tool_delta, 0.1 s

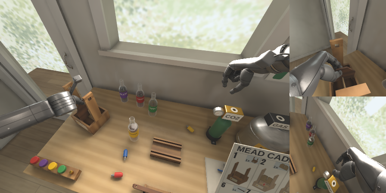R 304 294 330, 0 100 0, -26 0 97, 11, tips 15 29 124, 15 65 126, 6 44 74, -10 40 66, -22 39 60. L -330 476 416, 21 86 46, 91 1 -42, 1, tips 15 -38 124, 24 -52 126, 6 -54 125, -10 -43 56, -22 -42 51. Base. Head -5 46. Camera 656, 0 72 69, 100 0 0

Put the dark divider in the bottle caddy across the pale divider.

R500500500500500500499t500501500i500500500m500500500r500500500l500500500 L490500517500500500499t503489496i498507497m500504498r500500500l500500500
